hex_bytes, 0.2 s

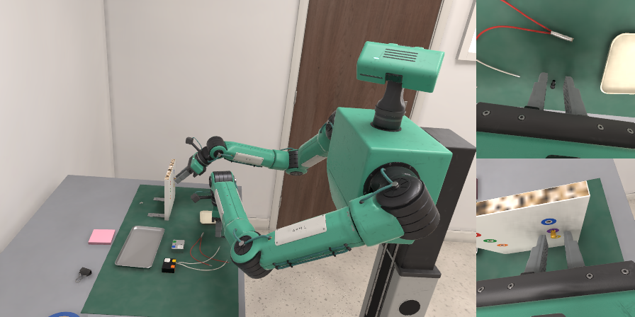R -184 758 1403, -71 71 -1, -1 0 100, 24. L -6 845 1178, 0 100 0, 5 0 100, 24. Base. Camera 872, 3 42 91, 100 -8 0

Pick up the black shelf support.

800800800800800800C767FE80183B800800800C83800800800
